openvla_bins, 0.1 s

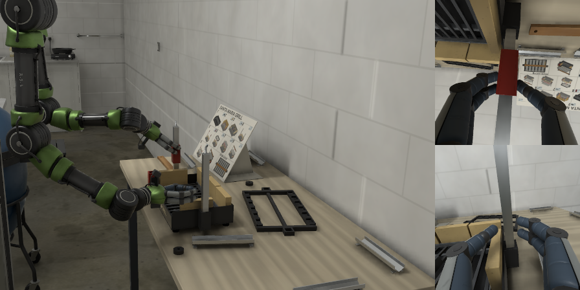R -87 153 1617, 97 -5 26, 26 26 -93, 32, tips 0 -25 145, 12 24 146, -12 24 146. L -171 11 1978, 75 56 36, -25 -25 93, 23, tips 0 20 145, 12 -21 146, -12 -20 147. Base. Camera 728, 2 -96 -26

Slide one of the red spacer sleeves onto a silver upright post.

128 128 128 128 128 128 64 128 128 128 128 128 128 128 128 128 128 136 130 128 128 128 17 128 128 128 128 128 128 128 128 128 128 128 128
